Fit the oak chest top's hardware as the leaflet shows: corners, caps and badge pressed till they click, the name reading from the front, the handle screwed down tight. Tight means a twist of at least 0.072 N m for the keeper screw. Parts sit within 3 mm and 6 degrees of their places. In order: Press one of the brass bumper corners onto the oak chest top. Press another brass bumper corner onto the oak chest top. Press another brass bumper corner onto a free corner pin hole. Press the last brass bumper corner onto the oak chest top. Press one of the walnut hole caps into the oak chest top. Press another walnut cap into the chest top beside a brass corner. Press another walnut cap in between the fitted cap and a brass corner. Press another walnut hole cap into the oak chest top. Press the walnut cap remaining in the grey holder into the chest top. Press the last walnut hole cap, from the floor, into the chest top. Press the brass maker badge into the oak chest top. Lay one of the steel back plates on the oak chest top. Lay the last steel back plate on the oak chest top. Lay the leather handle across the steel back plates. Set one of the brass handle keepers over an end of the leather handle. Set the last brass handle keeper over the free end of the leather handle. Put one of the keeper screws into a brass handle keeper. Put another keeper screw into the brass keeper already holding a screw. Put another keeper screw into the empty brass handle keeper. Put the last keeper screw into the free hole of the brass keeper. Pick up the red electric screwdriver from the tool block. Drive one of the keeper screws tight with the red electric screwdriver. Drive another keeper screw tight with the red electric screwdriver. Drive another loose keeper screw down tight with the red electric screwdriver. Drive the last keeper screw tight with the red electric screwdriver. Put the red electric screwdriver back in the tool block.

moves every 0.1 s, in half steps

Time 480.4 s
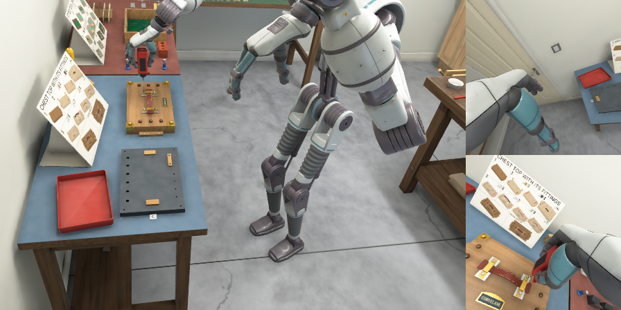C540 R420727663501600500402501481035t519529653i529584655m506586654e498648768 L526625463500600500586500550119t521514652i530370654m506370654e624655472

hold
R500514504t509538488i500476492m501486496
hold
Rt515538488m500485495
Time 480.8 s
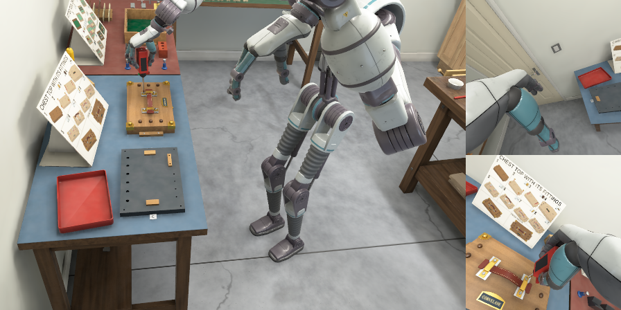C540 R421727663501600500402501480035t512529652i531582654m507588655e498648768 L526625463500600500586500550119t521514652i530370654m506370654e624655472

hold
Rt519539488i498479493m499484495
hold
Rt520539488
Rt521539488
hold
Rt522539487
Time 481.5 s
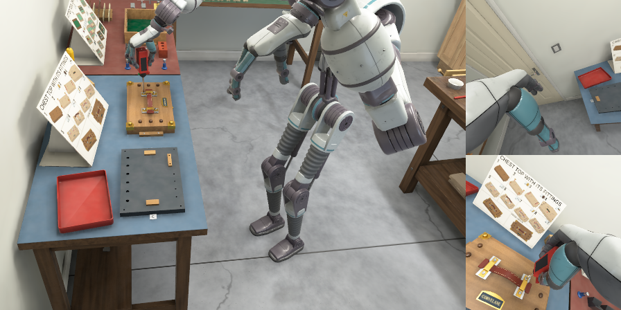C540 R421727663501600500402501479035t512529652i531581654m507588654e498648768 L526625463500600500586500550119t521514652i530370654m506370654e624655472

R500510504500500500500
R500500504500490500500t523540487
R502496504500482500500
R501494502500478500500t522540486m499484495
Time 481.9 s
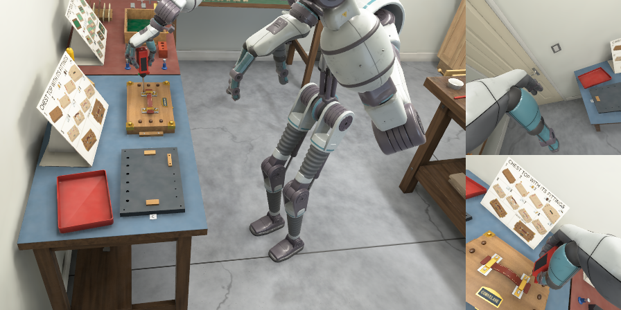C540 R421727663501600500404501472036t516529653i531582655m507587654e500647770 L525625463500600500586500550119t521514652i530370654m506370654e624655472

R503492501500476500500
R504492500500476500500
R504488498500480500500
R502478499500488500500t513539486i499475491m500488495
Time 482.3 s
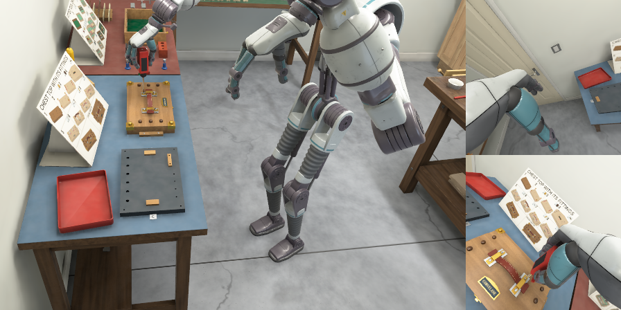C540 R421727664501600501412502452035t525528653i530584655m506584654e501646771 L525625464500600500586500550119t521514652i530370654m506370654e624655472

R506470498
R511464500498504501500t500538487m500489496
R518460501498512501500
R525462503500524500500
